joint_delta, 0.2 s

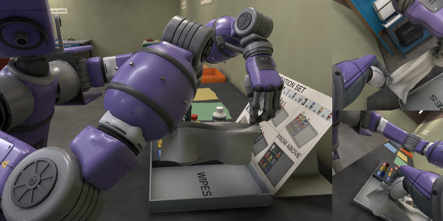R joints 109 19 -51 92 104 -96 -34, 446 27 243, 0 0 -100, -34 94 0, 0, tips 20 49 120, 19 61 124, 4 43 124, -13 49 121. L joints 125 28 -71 63 106 -81 -33, 618 86 255, -1 0 -100, -34 94 0, 0, tips 15 -46 123, 22 -50 126, 3 -45 124, -12 -47 122. Torso joints 387. Base. Camera 589 -477 480, -29 89 -36, 95 30 -3

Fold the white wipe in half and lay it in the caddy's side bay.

R469531502515494501472500t501527483i500480492m501491494r500500500 L477479495499483529505500t506463476i495527485m502511494r500500500 B500500500
